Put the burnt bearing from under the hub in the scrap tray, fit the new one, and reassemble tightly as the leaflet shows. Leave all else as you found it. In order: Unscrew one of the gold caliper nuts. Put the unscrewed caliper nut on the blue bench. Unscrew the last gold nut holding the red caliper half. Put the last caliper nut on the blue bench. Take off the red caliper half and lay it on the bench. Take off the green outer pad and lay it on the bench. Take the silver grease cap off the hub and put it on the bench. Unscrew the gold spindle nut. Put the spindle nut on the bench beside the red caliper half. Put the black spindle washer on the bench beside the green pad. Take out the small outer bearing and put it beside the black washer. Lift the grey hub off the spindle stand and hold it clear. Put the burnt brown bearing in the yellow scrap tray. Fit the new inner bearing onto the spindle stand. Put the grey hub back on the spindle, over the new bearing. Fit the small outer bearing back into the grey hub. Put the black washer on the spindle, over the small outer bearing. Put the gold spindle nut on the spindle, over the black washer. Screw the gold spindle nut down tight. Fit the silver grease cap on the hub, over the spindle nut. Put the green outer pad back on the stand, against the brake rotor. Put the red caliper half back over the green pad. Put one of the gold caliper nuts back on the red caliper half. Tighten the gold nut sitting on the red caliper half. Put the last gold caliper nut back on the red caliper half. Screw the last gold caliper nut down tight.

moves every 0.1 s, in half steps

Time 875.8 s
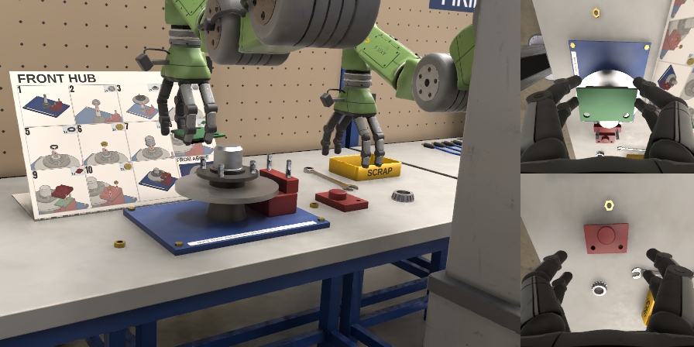C514 R549560562500600500446500584115t519434647i518565647m482565646r482434647e576513491 L463542504500600500445500583074t518545647i518455647m482449646r482551646e494495436

L413534437m500534496r500466496
L413534435m500535496
L413532437m500537495r500464495
L413532437m500538495
L413534437m500539494r500463494
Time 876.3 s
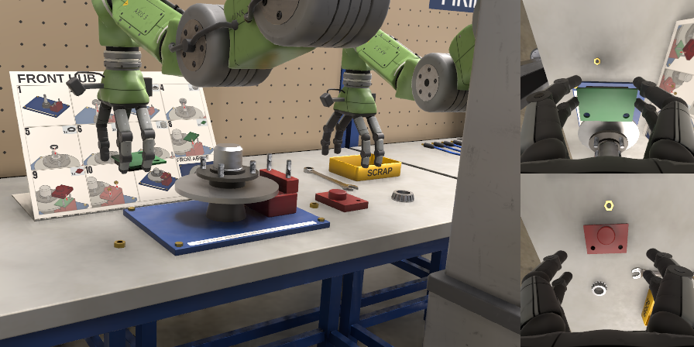C514 R549560562500600500446500584115t519434647i518565647m482565646r482434647e576513491 L439552488501600500445500583074t518545647i518455647m482449646r482551646e487501428

L413534437r500462494
L417536438m500540494r500461494
L429550446m500541493r500460493
L443564458m500542493r500459493
L466566475m500543492r500458492
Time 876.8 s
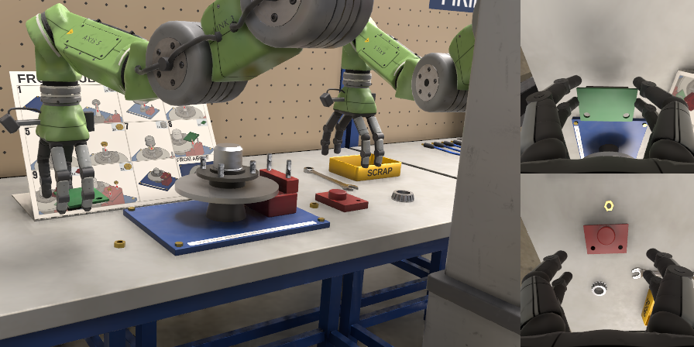C514 R549560562500600500446500584115t519434647i518565647m482565646r482434647e576513491 L420566474501600500445501583074t518545647i518455647m482449646r482551646e480506425

L486560488m500544492r500457492
L497544496m500545492
L502526500r500456492
L504510501r500455492
R502498498
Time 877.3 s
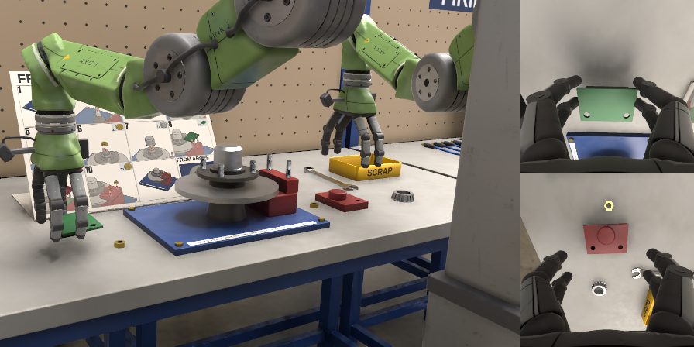C514 R549560562500600500446500584115t519434647i518565647m482565646r482434647e576513491 L419575473500600500445500583074t518545647i518455647m482449646r482551646e479510424

hold
hold
L500508498
L500520498502502500500
L502530498
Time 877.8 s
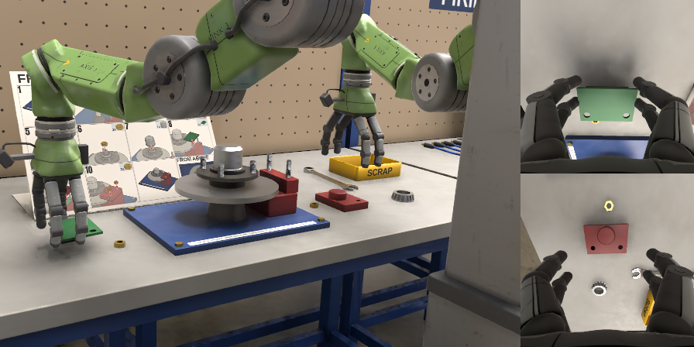C514 R549560562500600500446500584115t519434647i518565647m482565646r482434647e576513491 L419578473500600500445500584074t518545647i518455647m482449646r482551646e479510424

L502532500
L502526500
L502516498
hold
hold
